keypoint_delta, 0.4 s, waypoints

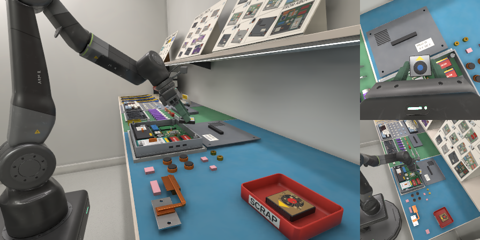R 20 167 714, 54 84 0, -2 1 -100, 57. Base. Camera 256, -1 24 97, 100 3 0

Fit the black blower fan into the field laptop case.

R435504550492493520521493534 B500500500
